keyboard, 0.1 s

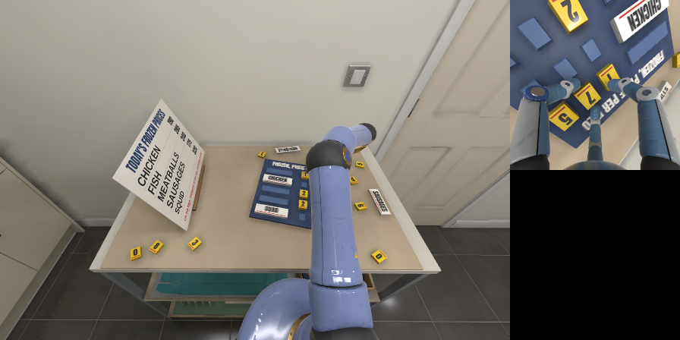R 253 639 605, -45 89 10, -21 -21 95, 48, tips 0 -33 146, 26 15 146, -28 17 146. Base. Camera 682, 0 71 70, 100 0 0

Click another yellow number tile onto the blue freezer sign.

> r8 w1 x2 thumb 0 3 -1 index -3 -2 -1 middle 4 -2 -1
